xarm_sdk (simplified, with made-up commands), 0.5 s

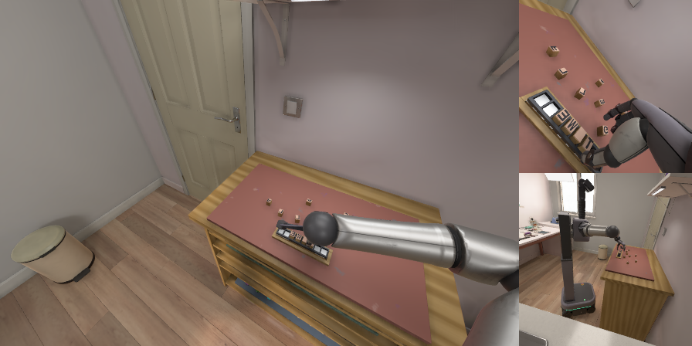R 442 -164 938, 1 0 -100, 87 -49 1, 39, tips 12 4 105, 13 74 105, 5 36 62, -9 34 55. Base. Head 0 40. Camera 135 -2 1442, 77 0 -64, 0 -100 0
arm.set_servo_cartesian([441.7, -163.9, 938.4, 179.4, -0.3, 60.6])
arm.set_gripper_position(409)
arm.move_thumb(12.3, 4.1, 104.6)
arm.move_index(12.8, 74.4, 105.3)
arm.move_middle(5.4, 36.4, 62.1)
arm.move_ring(-8.5, 34.3, 55.3)
base.move(0.0, 0.0, 0.0)
head.move(0.0, 40.1)

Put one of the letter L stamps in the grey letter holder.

arm.set_servo_cartesian([531.4, -143.2, 924.1, 179.7, -0.2, 79.2])
arm.set_gripper_position(403)
arm.move_thumb(12.4, 3.9, 104.6)
arm.move_index(12.8, 74.6, 105.3)
arm.move_middle(5.4, 36.4, 62.3)
arm.move_ring(-8.5, 34.3, 54.9)
head.move(0.1, 40.1)
